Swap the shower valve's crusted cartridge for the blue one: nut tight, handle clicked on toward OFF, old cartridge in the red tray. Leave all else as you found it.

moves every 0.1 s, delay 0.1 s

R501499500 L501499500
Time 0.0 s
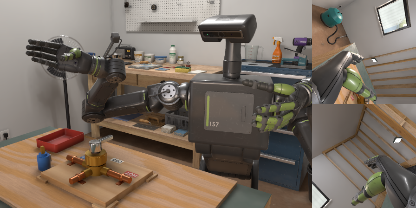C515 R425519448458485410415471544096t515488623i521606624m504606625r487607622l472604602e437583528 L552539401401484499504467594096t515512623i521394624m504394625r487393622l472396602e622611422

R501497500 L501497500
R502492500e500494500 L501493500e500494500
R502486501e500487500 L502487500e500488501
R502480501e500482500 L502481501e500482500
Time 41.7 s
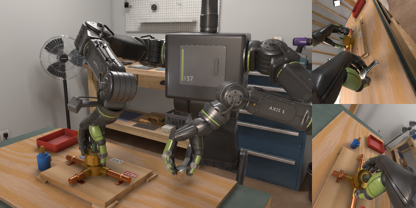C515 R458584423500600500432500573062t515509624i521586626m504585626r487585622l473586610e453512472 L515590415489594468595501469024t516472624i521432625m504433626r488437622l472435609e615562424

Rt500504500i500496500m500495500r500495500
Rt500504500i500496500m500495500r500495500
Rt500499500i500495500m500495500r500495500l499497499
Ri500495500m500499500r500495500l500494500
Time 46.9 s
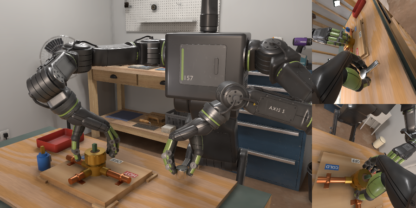C515 R459583424499600499596501528070t515504624i521589625m504590625r488589622l472590609e433526488 L515590415489594468595501469025t515472624i521432625m505433625r488437622l472435609e615562424

R502498502500552499500i500498500m500497500r500499500
R503497501500553499500t500501500i500499500e476492542
R503498501499552499500
R503499500499546499500
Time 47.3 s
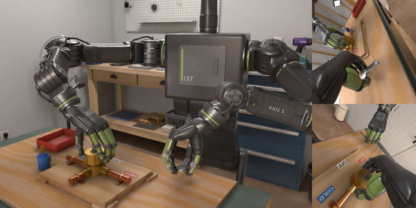C515 R459583425499600500587501451067t515506624i521587625m504588625r488588622l472590609e422522506 L515589415489594468595501469025t515472624i521432625m505433625r488437622l472435609e615562424

R503499500500539499500e495480519
R503499499500536499500
R502498499500533500500e503472505
R502498500500529500500
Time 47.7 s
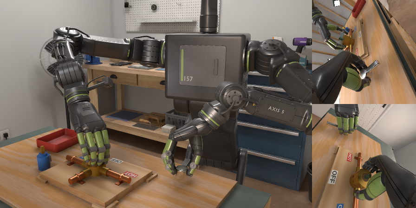C515 R460583424500600500553500415067t515506624i521587625m504588625r488588622l472590609e421515512 L515590415489594468595500469025t515472624i521432625m505433625r488437622l472435609e615562424

R502499500500527499500
R502500501500528499500e502497498
R501499500500531500500e498513497
R500498499499534500500e499517492
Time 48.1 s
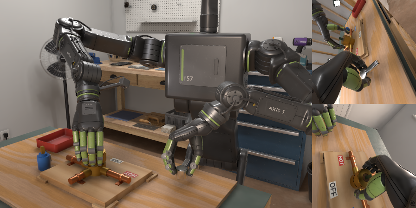C515 R460584424500600501507501400067t515506624i521587625m504588625r488588622l472590609e422510512 L515590415489594468595500469025t515472624i521432625m505433625r488437622l472435609e615562424

R500498498499537500500
R500499498500544500500
R500498498500550500500e518496464
R501498499500552500500
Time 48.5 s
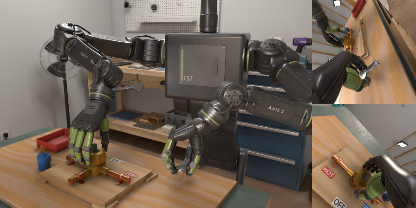C515 R460583424500600500453500412067t515506624i521587625m504588625r488588622l472590609e424512506 L515590415489594468595500469025t515472624i521432625m505433625r488437622l472435609e615562424

R500498499500553500500
R499500500500553499500e528503460 Lm500504499
R499500500500552499500
R499499501501552500500e528507468
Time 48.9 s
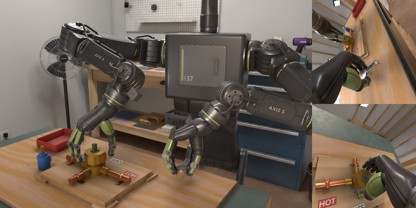C515 R459583423501600499404500473067t515506624i521587625m504588625r488588622l472590609e434512489 L515590415489594468595501469025t515472624i521432625m504433625r488437622l472435609e615562424

R499500502501552500500e530501471
R499500502501552499500e531495474
R499498502500547500500e527494480
R499498502500538500500e520498486
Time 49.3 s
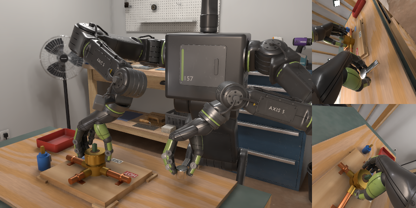C515 R459583423500600500417500556067t515506624i521587625m504588625r488588622l472590609e449512474 L515590415489594468595501469025t515472624i521432625m504433625r488437622l472435609e615562424

R499499501500525500500e514499491
R499499501500511500500
hold
hold
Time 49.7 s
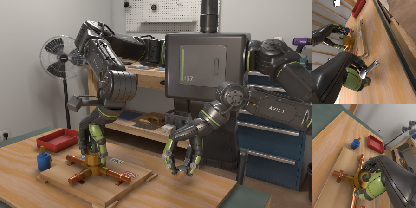C515 R458583423500600500432500574067t515506624i521587625m504588625r488588622l472590609e453511472 L515590415489594468595501469025t515472624i521432625m504433625r488437622l472435609e615562424

Rt500505500i500497500m500496500r500497500l500497500
Rt500506500i500495500m500495500r500495500l500494500
Rt500506500m500495500r500495500
Rt500505500i500495500m500495500r500495500l500495500
Rt500505500i500495500m500495500r500495500l500494500
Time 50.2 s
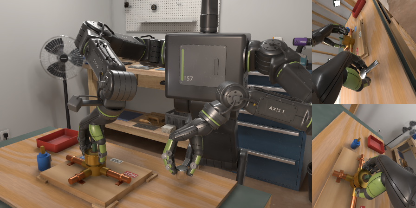C515 R458583423500600500432500573056t515511624i521583625m504583625r488583622l473584609e453511472 L515590415489594468595501469025t515472624i521432625m504433625r488437622l472435609e615562424

Rt500499500i500495500m500495500r500495500
Rt500499500i500495500m500500499r500495500l500495500
Rt500504500i500498500m500499500r500496500l500498500
Rt501518498i500494499m500496499
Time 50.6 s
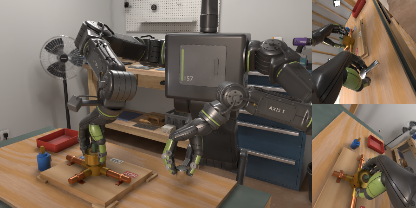C515 R458583423500600500432500573053t515511624i521578626m504580625r488577622l472577609e453511472 L515590415489594468595501469025t515472624i521432625m504433625r488437622l472435609e615562424

R501499501t502530495i500488498m500492499
Rt503533492i499485497m500491498
R500499502500491500500t502532492i499482497m500488498r500498500l500499500
R500499503500480500500r500497500l500498500
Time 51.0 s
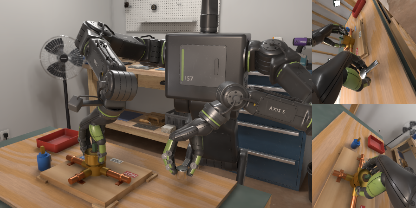C515 R459583423500600500431500572049t516516624i521579625m504581625r488575622l472577609e453511472 L515590415489594468595501469025t515472624i521432625m504433625r488437622l472435609e615562424

R500499502500466500500e491487510
R500499502500455500500
R501499502500449500500
R501499502500447500500e479486524
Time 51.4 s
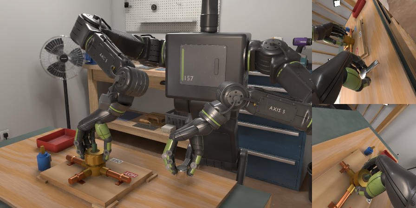C515 R459583423500600500401500514049t517516624i521579625m503580626r488573622l472575609e446505479 L515590415489594468595501469025t515472624i521432625m504433625r488437622l472435609e615562424

R501499502500447500500
R501499503500448500500e473493532
R501499503500447500500t499531492m501488497
R501499503499447500500e466512541
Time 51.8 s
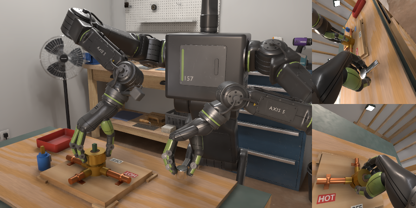C515 R460583423500600500415501447049t517516624i521579626m503580626r488573622l472575609e438501489 L515590415489594468595501469025t515472624i521432625m504433625r488437622l472435609e615562424

R500499503499447500500
R500499504500448500500t498531492i499481496r500496499
R500499503500455500500e485505528
R500499503499464500500
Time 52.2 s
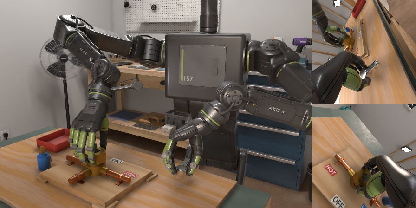C515 R460583424500600501485501401049t516516624i521579625m504580626r487572622l472575609e425506508 L515590415489594468595501469025t515472624i521432625m504433625r488437622l472435609e615562424

R500499503499468500500
R499499503500470500500
R499499502500472500500e494514506
R499499502499473500500e492526505
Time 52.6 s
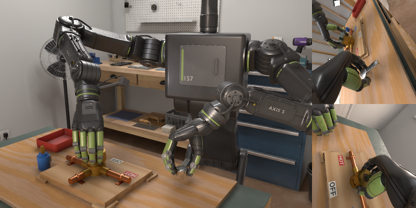C515 R460583424500600501526501403049t515516624i521579625m504581626r487572622l472575609e423506512 L515590415489594468595501469025t515472624i521432625m504433625r488437622l472435609e615562424

R498499503499472500500 Lm500503499
R498499502500470500500
R498499502500465500500
R498499502500462500500
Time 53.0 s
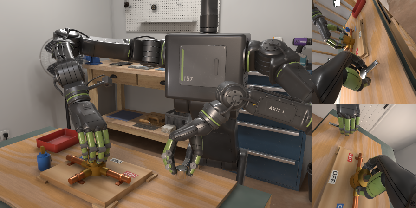C515 R460583425500600500570500429049t515516624i521579625m504581626r487572622l472575609e421519511 L515590415489594468595501469025t515472624i521432625m504433625r488437622l472435609e615562424

R498499502500456500500e510517471
R498500502500451500500
R498500502500448500500e523508456
R498499502500447500500
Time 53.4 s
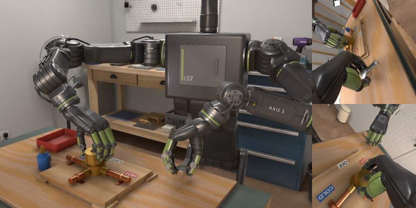C515 R459583425500600500599500483049t514516624i521579625m504581625r487572622l472575609e424525501 L515590415489594468595501469025t515472624i521431625m504433625r488437622l472435609e615562424

R498499501500447501500
R499498501500449501500e536502456
R499496501501456501500
R500495501501468500500
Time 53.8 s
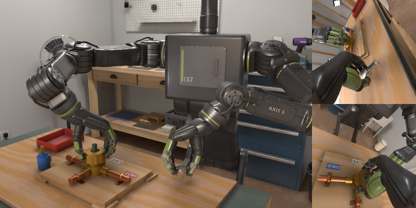C515 R458583425500600500578500563049t514516624i521578625m504581625r487572622l472575609e441526480 L515590415489594468595500469025t515472624i521431625m504433625r488437622l472435609e615563424

R500496502500482500500
R500498502500493501500
hold
hold
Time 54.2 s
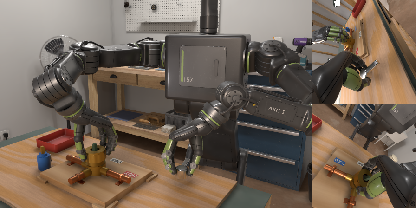C515 R458582425500600500566500575049t514515624i521578625m504580625r487572622l472575609e444526477 L515590415489594468595501469025t515472624i521431625m504433625r488437622l472435609e615562424

R501494502500502500500
R501488502500505500500
R498479503499514500500e491489507
R494473504499524500500e483487516
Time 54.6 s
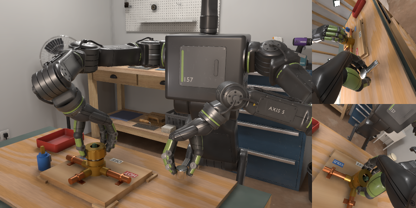C515 R458577425500600500573500568049t514516624i521578625m504581625r487572622l472575609e442523479 L515590415489594468595501469025t515472624i521431625m504433625r488437622l472435609e615562424

R485476508500535500500e474488527
R475484512500543499500
R465491515500548499500t502531492m501487497r501497500
R460497517500549500500e467499556
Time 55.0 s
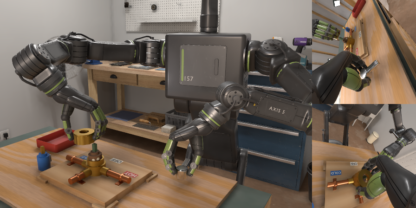C515 R447570429500600500599500513049t514516624i521578625m504581625r487572622l472575609e428520496 L515590415489594468595501469025t515472624i521431625m504433625r488437622l472435609e615562424

R459500517500550500500e472500558
R460500517499550500500t502531492r500498499e478499559
R460500516499549500500
R460501516500549500500
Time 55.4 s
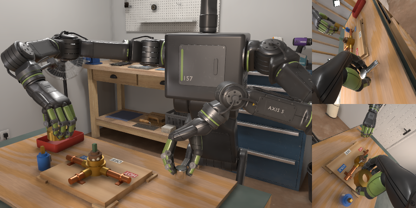C515 R431571435500600500586500449049t514515624i521578625m504580625r487572622l472575609e419520516 L515590415489594468595500469025t515472624i521431625m504433625r488437622l472435609e615562424

R460501515500549499500
R461503514500547499500t503531492r501497500e497500537
R462510514500542500500e499501529
R463518513500537501500e500504521
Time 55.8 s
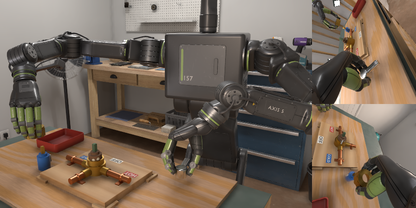C515 R410574443501600500523500403049t515515624i521578625m504580625r487572622l472575609e416521540 L515589415489594468595501469025t515472624i521431625m504433625r488437622l472435609e615562424

R465526513500531500500r500499500e500506513
R468531512500526500500e500506507
R475531510500519500500e500504502
R483527507500513501500e499505497
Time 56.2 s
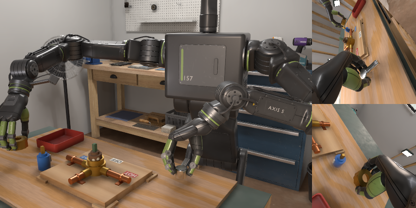C515 R396587448501600500483500401049t515515624i521578625m504580625r487572622l472575609e416523544 L515590415489594468595500469025t515472624i521431625m504433625r488437622l472435609e615562424

R491521504500507501500
R498517502
R501512501
R502507500
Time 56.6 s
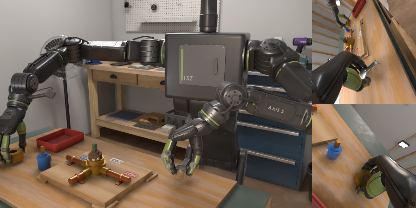C515 R393595449501600500477500403049t515515624i521578625m504580625r487572622l472575609e416525543 L515590415489594468595500469025t515472624i521431625m504433625r488437622l472435609e615562424

hold
hold
R501501501
hold
Rt500524495i500486498m501490498
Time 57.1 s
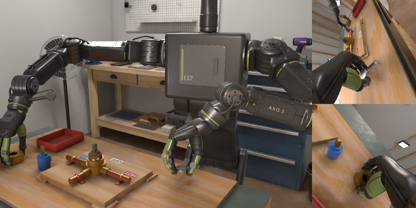C515 R393596448500600500477500403049t515516624i521578625m504580625r487572622l472575609e416525542 L515590415489594468595500469025t515472624i521431625m504433625r488437622l472435609e615562424

Rt500508499i500495499m500497499r500499500
R501501502500499500500t500499500i500501500m500501500r500501500l500501500
Rt500497500i499503500m500503500r500504500l500504500
R501500502500501500500t500496500i500505500m500505500r500506500l500506500 Lt501482494i499513496m500502500
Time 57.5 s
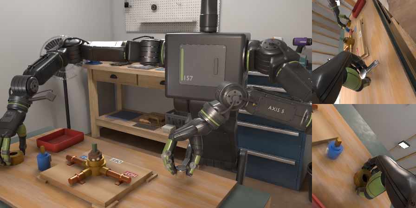C515 R393596449500600500478500402053t515513624i521580625m504582625r487574622l472576609e416525543 L515590415489594468595500469025t515472624i521431625m504433625r488437622l472435609e615562424

R502495501t500490500i500510500m500510500r500515500l501512500
R503487500t500492500i500507500m500506500l501509500
R506479499500501500500t500496500i500503500m500501500
R511474497500503500500i500499500l500501500 Li500514496m501504499
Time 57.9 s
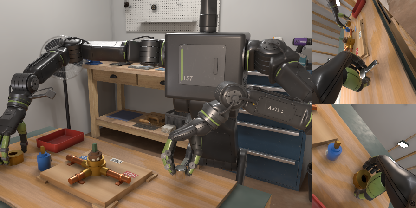C515 R394593449501600500477500403069t515505624i521589625m504590625r487587622l473587609e416525543 L515590415489594468595500469025t515471624i521431625m504432626r488437622l472435609e615562424

R521471493500506500500t500501500l500501500
R531471490501509500500t500501500
R538472487500511500500l499502500e500488489
R542473485500512500500e501484484
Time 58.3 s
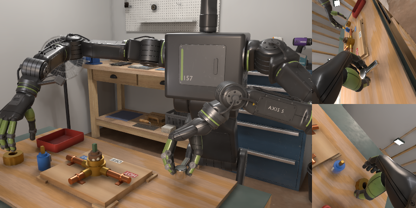C515 R406580444500600500464500407067t515506624i521588625m504588625r487588622l473589609e416521543 L515590415489594468595500469025t515471624i521431625m504432626r488437622l472435609e615562424

R544476484500512500500l500501500
R544480485500512500500 Lt503483495m500504499
R546484483500511500500
R548492483500510499500
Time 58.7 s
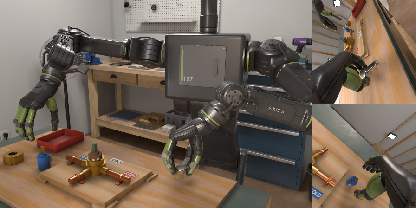C515 R423572438500600500450499413067t515506624i521588625m504588625r487588622l473590609e417516536 L515590415489594468595500469025t515471624i521431625m504432626r488437622l472435609e615562424

R549496482500510499500
R549497482500510499500e512485455
R549498483500510500500e516484453
R547500484500509500500e519488454
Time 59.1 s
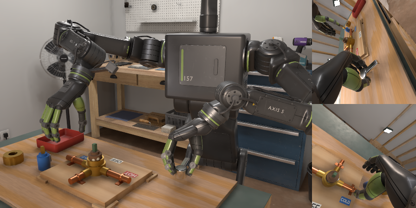C515 R446570428500600500436500423067t515506624i521588625m504588625r487588622l473590609e422508513 L515590415489594468595500469025t515472624i521431625m504432626r488437622l472435609e615562424

R539508487500508500500
R529515491500506500500
R516520495500503499500
R506522498
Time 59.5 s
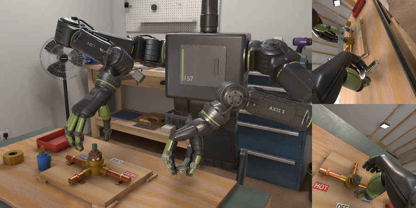C515 R459575424500600500429500429067t515506624i521588625m504588625r487588622l473590609e428507500 L515590415489594468595501469025t515472624i521431625m504432626r488437622l472435609e615562424

R501517501
R500510502
R500504502
hold
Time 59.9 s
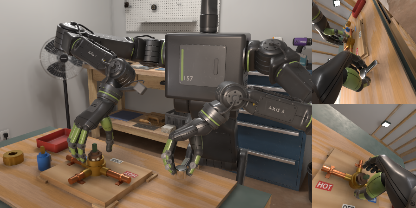C515 R460582424501600500429500429067t515506624i521588625m504588625r487588622l473590609e428512498 L515590415489594468595501469025t515472624i521431625m504432626r488437622l472435609e615562424

hold
R500500500500501501500t500505500i500495500m500495500r500496500l500496500
R499501499
R499500499t500505500i500495500m500495500r500496500l500496500
Rt500505500i500495500m500495500r500495500l500495500
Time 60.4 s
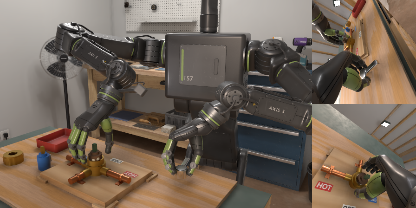C515 R459583423500600500429500430060t515509624i521584625m504584625r487585622l473586609e429512497 L515590415489594468595501469025t515472624i521431625m504432626r488437622l472435609e615562424

Ri500495500m500495500r500495500l500495500
Rt500504500i500495500m500495500r500495500l500495500 Lt504483495
Rt500504500i500495500m500495500r500495500l500495500
Rt500504500i500495500m500495500r500495500l500495500
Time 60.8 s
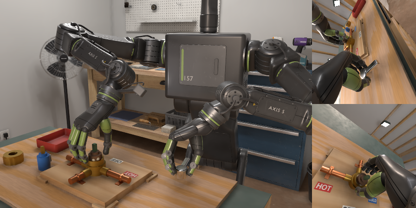C515 R459583423500600500429500430049t515514624i521578625m504578625r487580622l473580609e429512497 L515590415489594468595501469025t516472624i521431625m504432626r488437622l472435609e615562424

Rt500504500i500495500m500495500r500494500l500495500
Rt500504500i500495500m500495500r500494500l500495500
Rt500504500i500495500m500495500r500494500l500495500
Rt500504500i500495500m500495500r500494500l500495500
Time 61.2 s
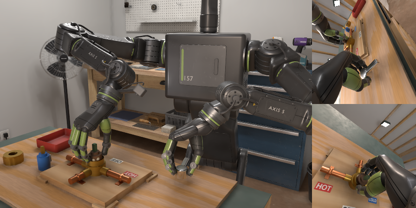C515 R459583423500600500429500430037t515519624i521571625m504571625r487572622l473573609e429512497 L515590415489594468595501469024t517472624i521431625m504433626r488437622l472435609e615562424

Rt500504500i500495500m500495500r500494500l500495500
Rt500505500i500495500m500495500r500494500l500495500 Lt501483495
R501497501t500501500i500499500m500499500r500494500l500494500
R501495501t500508499i500496499m500498499
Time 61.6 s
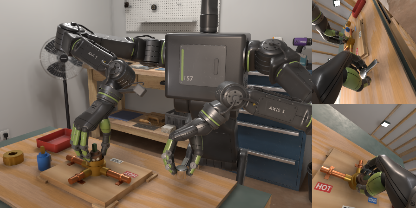C515 R459583423500600500429500430030t515521625i521567626m504567626r487564622l473567609e429512497 L515590415489594468595501469024t516472624i521431625m504433626r488437622l472435609e615562424

R501492501t501516497i500493498m500496498e501494501
R500488502t502521495i499490497m500494498e501492502
R500483501i499490497m500494498e501492502
R500481500t501521494i499487496m500491497r500498500l500498500e500493503
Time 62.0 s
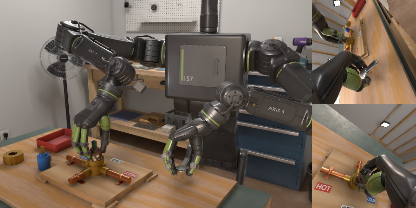C515 R459580423500600500429500430028t515524625i521567626m504567626r487561622l473563609e429510498 L515590415489594468595501469024t516472624i521431625m504433626r488437622l472435609e615562424

R500483501e501493502
R501486501
R501492501
hold
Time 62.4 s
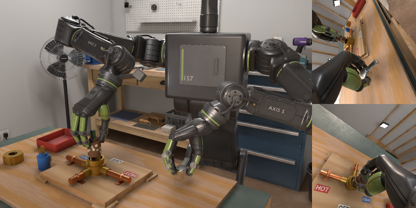C515 R459573423500600500429500430027t515524624i521567625m503567626r487559622l472561609e429506499 L515590415489594468595501469024t516472624i521431625m504433626r488437622l472435609e615562424

R500498501
hold
R500499502
R496499508
R491499515
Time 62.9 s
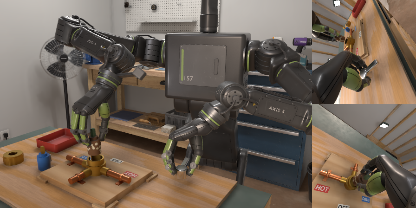C515 R458572424500600500429500430027t515524624i521567625m503567626r487559622l472561609e428506500 L515590415489594468595501469024t516472624i521431625m504433626r488437622l472435609e615562424

R483499526
R476500535
R473500541e482506547
R472500543e484508552
